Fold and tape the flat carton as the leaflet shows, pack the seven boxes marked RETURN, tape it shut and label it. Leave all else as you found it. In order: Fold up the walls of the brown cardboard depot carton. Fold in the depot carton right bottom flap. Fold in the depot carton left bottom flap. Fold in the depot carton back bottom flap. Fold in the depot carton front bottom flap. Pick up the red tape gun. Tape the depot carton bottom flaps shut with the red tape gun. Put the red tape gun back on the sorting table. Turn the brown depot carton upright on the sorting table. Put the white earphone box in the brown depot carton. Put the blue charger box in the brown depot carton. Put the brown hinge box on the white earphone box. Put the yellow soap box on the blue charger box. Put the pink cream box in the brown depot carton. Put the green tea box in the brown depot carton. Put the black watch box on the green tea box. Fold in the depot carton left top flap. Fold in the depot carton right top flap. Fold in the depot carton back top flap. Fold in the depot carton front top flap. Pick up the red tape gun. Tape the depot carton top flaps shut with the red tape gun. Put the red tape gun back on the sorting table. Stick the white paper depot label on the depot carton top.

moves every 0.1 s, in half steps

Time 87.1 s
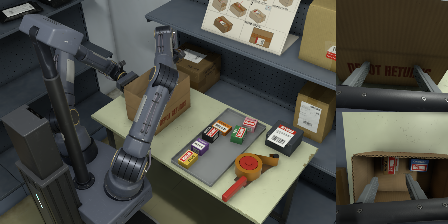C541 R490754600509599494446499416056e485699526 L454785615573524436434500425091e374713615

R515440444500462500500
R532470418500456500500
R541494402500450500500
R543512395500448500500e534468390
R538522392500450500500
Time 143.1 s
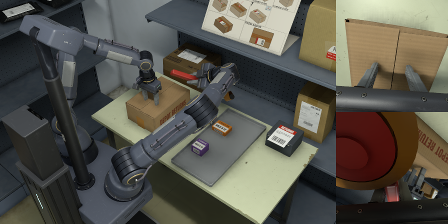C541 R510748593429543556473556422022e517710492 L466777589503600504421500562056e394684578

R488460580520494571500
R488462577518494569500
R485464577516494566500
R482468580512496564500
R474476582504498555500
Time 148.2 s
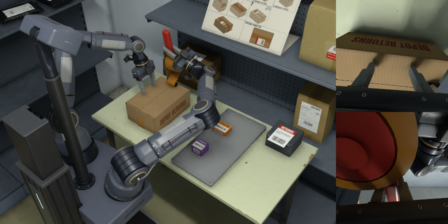C541 R485724623425463554437518425022e522734514 L462776612516598485563501577070e383692596

L500516500
L500508497
hold
hold
R485500484
R470500466
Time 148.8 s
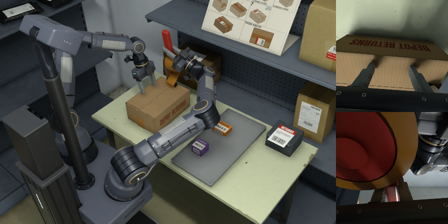C541 R484724622425463554437518425022e522734513 L462777612516598486564500576070e383693596

R463500455e517492456
R461500449
R458500449
R458500449
R459500451
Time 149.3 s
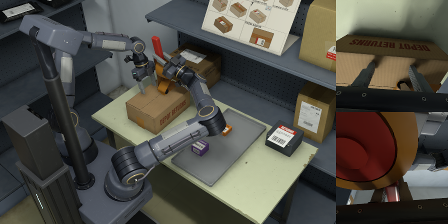C541 R473724609425463555437518425022e526730501 L462777612516598486564500576070e383693597

R458500449
R456500448499500501500
R456500448
R458500449
R458500449
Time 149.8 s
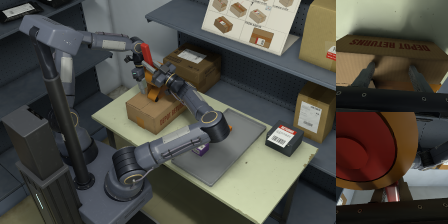C541 R462724595425463555436517425022e528728490 L462777612516598486564500576070e383693597

R456500448
R458500449
R458500449
R455500446
R451496442507498493500e505504472
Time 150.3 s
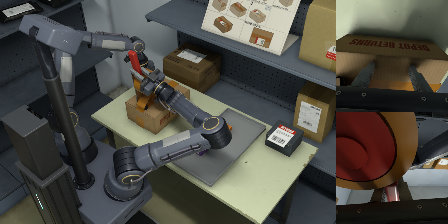C541 R450724581425463555436517425022e528727481 L462777612516598486564500576070e383693597

R440496430519498483500
R419502406537500470500
R402518386549500459500
R405548387555498454500
R417574400555498454500
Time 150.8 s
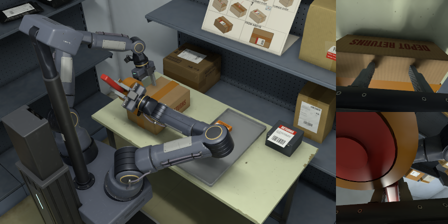C541 R430727558416469545445553435022e530730474 L462777612516598486564500576070e383693597

R440582430548498460500
R467576463537498470500
R493556495522498480500
R509536513509500489500
R510526515
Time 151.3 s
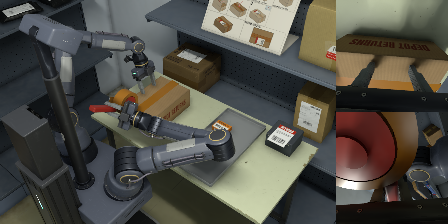C541 R421746547409479536464583457022e532738477 L462777612516598486564500576070e383693597

R505526509501500499500
R505528506
R508522509500500500500
R522490528485500510500
R537458548472502522500
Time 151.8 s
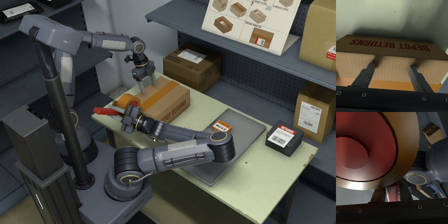C541 R424751550410476537460577451022e533742480 L462777612516598486564500577070e383693597

R542450551470502527500
R537460542475500523500
R524476527487500512500
hold
hold
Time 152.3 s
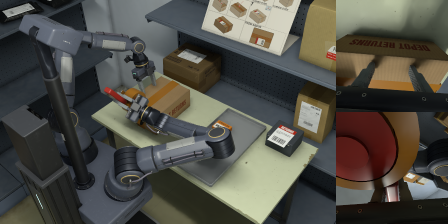C541 R431743559415469543447556436022e532737479 L462777612517598486564500577070e383693597

hold
R497498460510500491500
R501498419516500485500
R524494404518500487500
R551494412516500488500e455442374 L500502500500500500460
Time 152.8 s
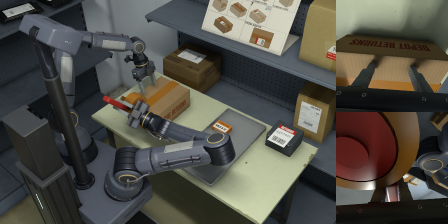C541 R434743546413472541451565442022e529730464 L462777612517598486564500577070e383693597

R565498416514498485500 L501480513503500503460
R570504419511494482500 L500454530505500506460
R574510424506488473500 L501454547508500509500
R577516430502482466500 L502472557511500512500
R583526434497478457500 L506482561511500512472
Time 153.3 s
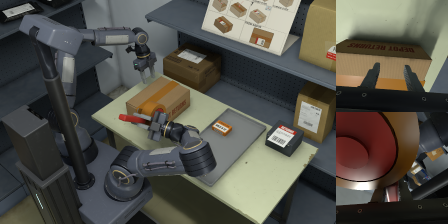C541 R454745524406489533470577443022e508710439 L463769622510599491565500576041e387694597

R589532437492474451500 L505482563511500512500
R591534440489472448500e475470508 L505482563511500512500
R593536442490472447500e487482509 L505482557509498510500
R596536442490474447500e492486512 L502490533507498507500
R600536444489474446500e496490514 L498496510
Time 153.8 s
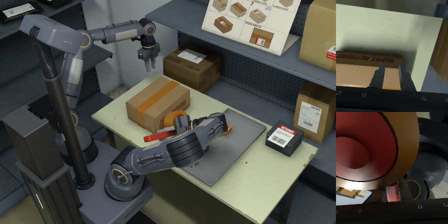C541 R480756508407536509522572434022e500701440 L465765637500600499564501577028e397699600

R601538445490476447500e502496511 L497498500
R600538447492478451500e507502507
R598540451491482457500
R601542454491486460500
R602544455492488461500
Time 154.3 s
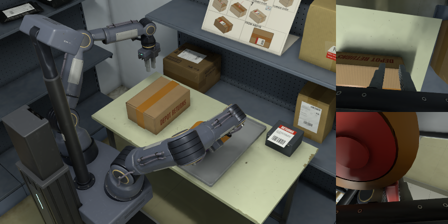C541 R507767493431571487560547435022e502701442 L465765637499600500564501577028e397699600

R602544458492490464500e521522497
R603546457494492466500e523526496
R602546458494492466500e521524497
R600544459494492466500e520522498
R603544459494492466500e521524500
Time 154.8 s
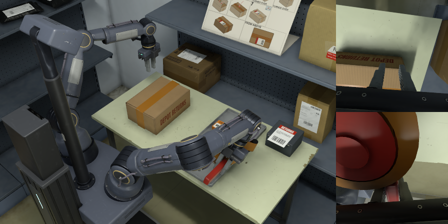C541 R535780481457587476575520437022e508707441 L465765637499600500564501577028e396699600

R600546462495494467500e521526500
R591550467496494469500e521528500
R566564484499494477500e528536502
R538574501499496487500e532544503
R518562508
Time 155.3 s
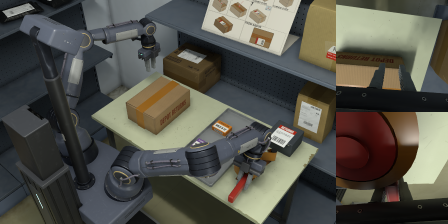C541 R555796474477592469580500440022e515717442 L465765637499600500564501577028e396699600

R505542506503500497534
R498520504
hold
hold
hold
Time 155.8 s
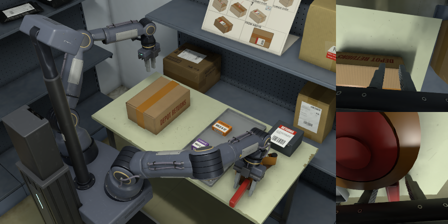C541 R556802475478593470580500440056e517720442 L465765637499600500564501577028e396699600

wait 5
R499498501
hold
hold
hold
R509454513
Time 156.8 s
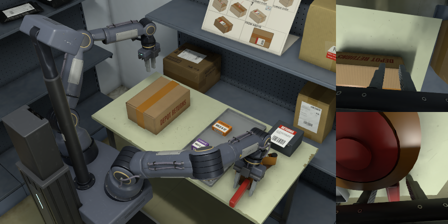C541 R556802475478593470580500440056e517720442 L465765637499600500564501577028e397699600

R520412528503502500466
R528412534515510502500e502488517
R535434533528522507500e508512503
R541456531541534510500e515530492
R545468532549542510500
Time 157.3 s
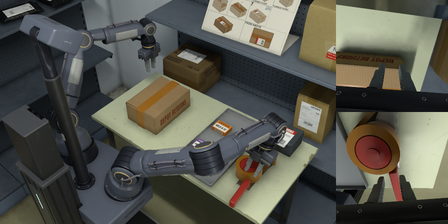C541 R565783484471595493569516430023e518719445 L465765637499600500564501577028e397699600

R548472533555544510500
R553472536555544510500
R560472540556544512500
R565474544557546511500
R572478545557546511500
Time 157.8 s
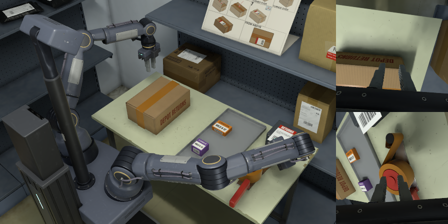C541 R582776495471579554533562428022e523733442 L465765637499600500564501577028e396699600

R578478546557546511500
R582480547557546511500e525576510
R581482546555544510500
R549490528534528508500
R515494508
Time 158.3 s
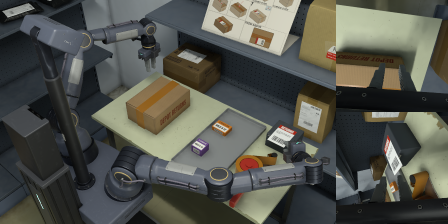C541 R602772506493542591503591458022e528750444 L465765637499600500564501577028e396699600

R500496500501502499500
hold
R497504503504500499500
R498522510521500500500
R500544518540500502500
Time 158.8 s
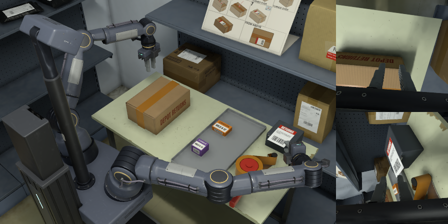C541 R602774507493534594503594466022e528754444 L465765637499600500564501577028e396699600

R501548523541500504500
R500538527534500502500
R496524535521500500500
R495512542
R495504539
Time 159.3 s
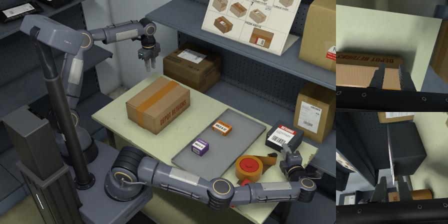C541 R602784515493509599501600491022e529769449 L465765637499600500564501577028e396699600

R495502531500500500478
R496500517
hold
hold
hold
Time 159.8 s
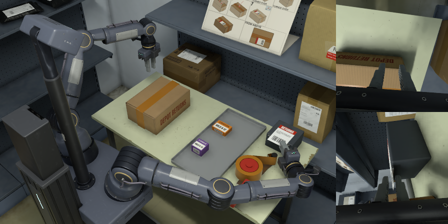C541 R602784520493509599501600491014e529769449 L465765637499600500564501577028e396699600

hold
hold
hold
R496476496
R496452493
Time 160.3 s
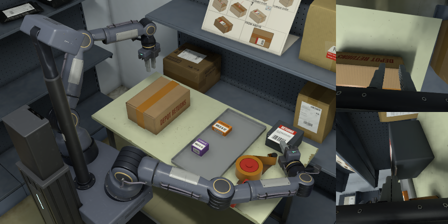C541 R602781520493509599501600491000e529769449 L465765637499600500564501577028e396699600

R498430489
R495424491
R481426503e493470474
R464440516
R444460531503498500500
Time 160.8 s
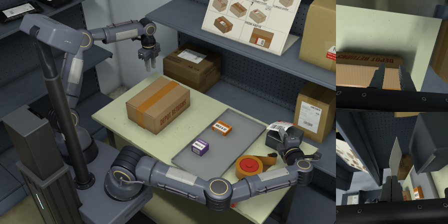C541 R597764521493509599501600491000e527760441 L465765637499600500564501577028e396698600

R425476542
R415484549
R410486553503500500500
R410488553503498500500
R412486551e483502475
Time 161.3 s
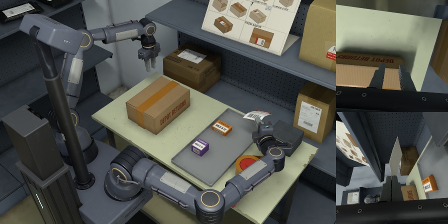C541 R574760534492507599500600493000e519757427 L465765637499600500564501577028e397699600

R410486553501498499500e487502482
R413488553503498500500
R410486553503498500500
R413486550
R410486553501498499500
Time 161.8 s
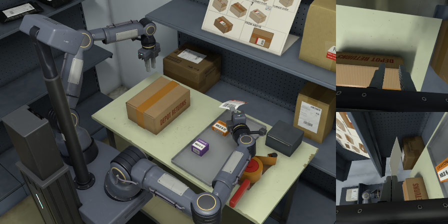C541 R553757548491506599500600494000e516755424 L465765637499600500564501577028e397699600

R415488552
R412488551500498500500
R413490550
R413492550496498498500
R413494550492498499500
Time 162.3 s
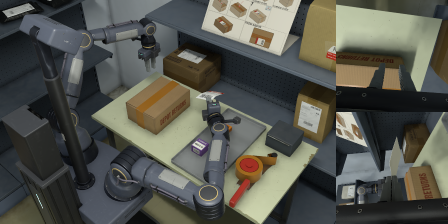C541 R527755563489508599501600493000e518750427 L465765637499600500564501577028e397699600

R411494550489498499500
R412496549487500498500
R412498549487500498500
R412496549487498498500
R412496549486498499500
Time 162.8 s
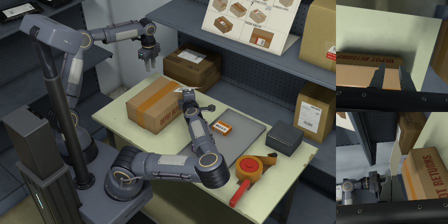C541 R503754577489519597502598481000e522729442 L465765637499600500564501577028e397699600

R412498549485500498500
R412498549485500498500
R414498547486498499500
R411498550486498499500
R414496547487500498500
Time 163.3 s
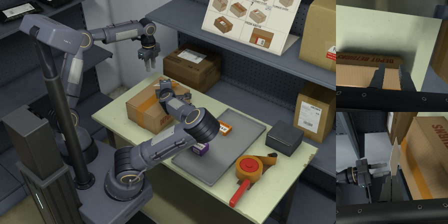C541 R479754591488533594504594467000e515704468 L465765637499600500564501577028e397699600

R411494547486500496500
R412498546486498496500
R427508535489498499500
R449522521492498499500
R473534505
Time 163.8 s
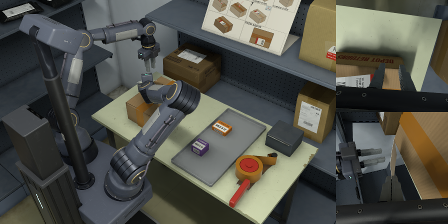C541 R462757601489543590506591458000e501692489 L465765637499600499564501577028e397699600

R491540492
R500538484
R500534482
R498532483
R501530486
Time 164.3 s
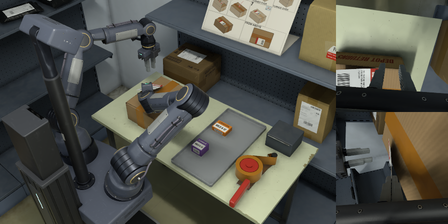C541 R461768597488542590506591458000e508699493 L465765637499600499564501577028e396699600

R501528489
R499528490
R500516494
hold
hold
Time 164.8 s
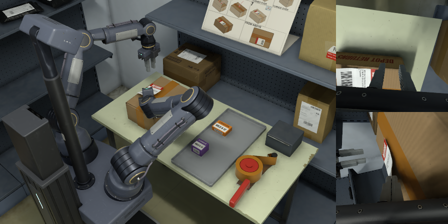C541 R462772596488542590506591458000e512704495 L465765637499600499564501577028e396699600

hold
hold
hold
R500500497
hold
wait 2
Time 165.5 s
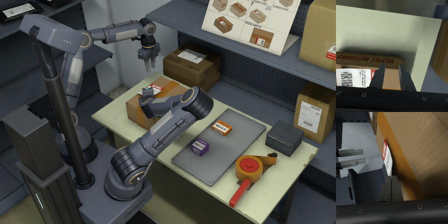C541 R462773596488542590506591458000e512704495 L465765637499600499564501577028e396699600

L515512465
L530526431
L535530421
L531532432e516502494
L523534453
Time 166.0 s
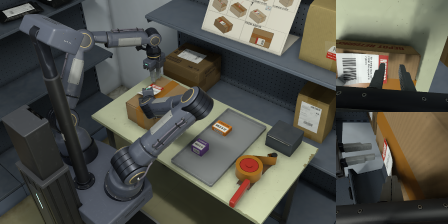C541 R462773596488542590506591458000e512704495 L472772622499600500564501577028e399698597

L512536474
L504530486
L499520496
L499510499
hold
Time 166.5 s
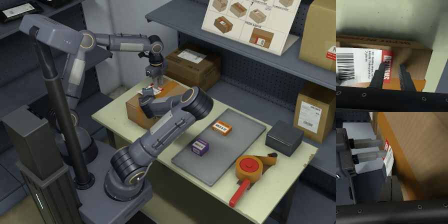C541 R462772596488542590506591458000e512704495 L474777619500600500564501577028e401699598

hold
R499498499500500500516
hold
hold
hold
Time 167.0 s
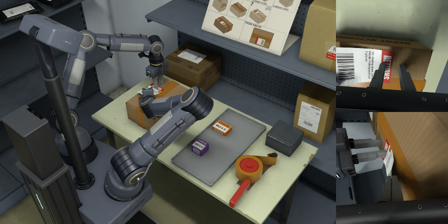C541 R462772596488542590506591458001e512704495 L474777619499600500564501577028e401699598

hold
hold
hold
hold
R500498497
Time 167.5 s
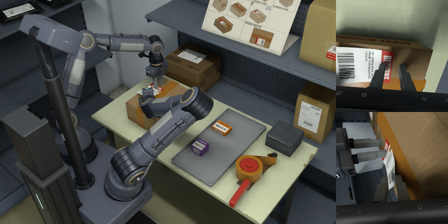C541 R462772596488542590506591458016e512704495 L474777619499600500564501577028e401699598

R501492483
R503486468
R511480458
R520480453
R533482447
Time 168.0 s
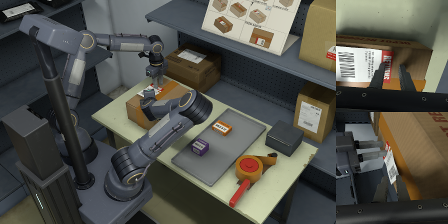C541 R464769588488542590506591458016e510699483 L474777619499600499564501577028e401699598

R543482443
R550482439
R552484438
R553486439
R552486441
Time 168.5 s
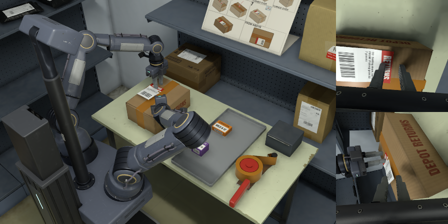C541 R478764570488543590506590458016e506699454 L474777619499600500564501577028e401699598

R553484439
R552484441
R533488462
R512494484
hold
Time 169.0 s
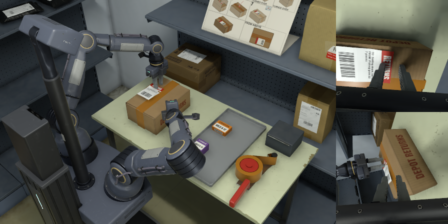C541 R488761559488542590506591458016e501705435 L474777619499600500564501577028e401699598

R499500501
hold
hold
L497496500
L496482496
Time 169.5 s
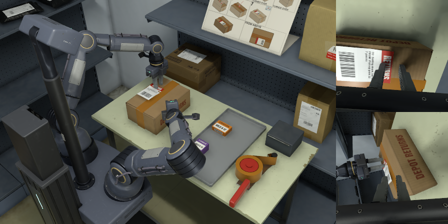C541 R488761559488542590506591458016e501705435 L474777619499600499564501577028e401699598

L479480476
L459488454
L451494445
L452498446
L464506460
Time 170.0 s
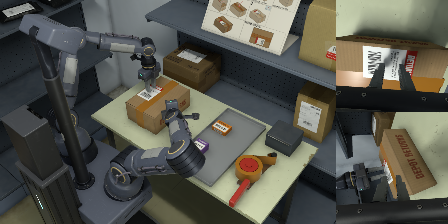C541 R488761559488542590506591458016e501705435 L464775608500600500564500577028e392691592

L476514473
L489518488
L495520497
L497514500
hold
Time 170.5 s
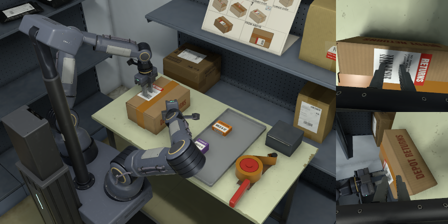C541 R488761559488542590506591458016e501705435 L461777604500600500564500577027e390690591

hold
hold
L497498500
L500484497
L515480487
L527486476
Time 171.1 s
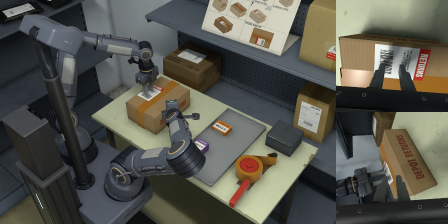C541 R488761559488542590506591458016e501705435 L463775603499600500564501577028e390690591

L521502479
L511514488
L503518497
L499520499
L499514499
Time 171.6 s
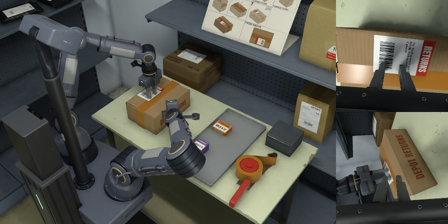C541 R488761559488542590506591458016e501705435 L466777600500600500564500577028e394691591

hold
hold
L497496500
L500484503
L517480522
L533488540
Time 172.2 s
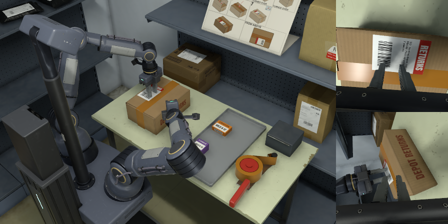C541 R488761559488542590506591458016e501705435 L468775602499600500564501577028e395691591

L529504536
L514512519
L502518506
L500520500
L499512499
